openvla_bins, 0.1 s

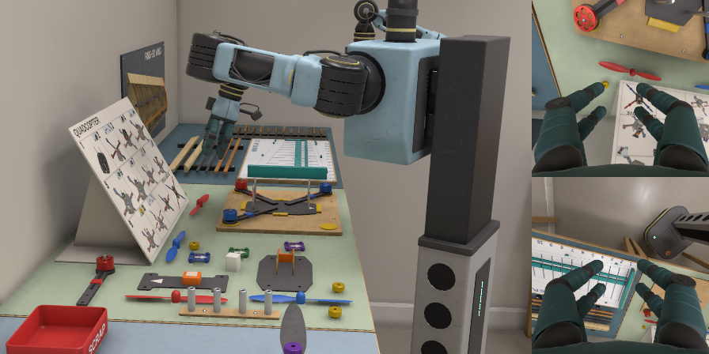R 270 -244 1941, -2 97 26, 21 26 -94, 42, tips 19 -29 131, 19 29 131, -19 29 131, -19 -29 131. L -131 -70 1702, -31 93 18, 16 24 -96, 40, tips 18 28 131, 19 -28 131, -19 -28 131, -19 28 131. Base. Camera 509, 2 -97 -26

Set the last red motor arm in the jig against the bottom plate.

128 128 128 128 128 128 96 128 128 128 128 128 128 128 128 128 128 128 128 127 129 124 128 121 126 83 128 126 127 128 131 127 128 131 127 128 125 127 128 128 128
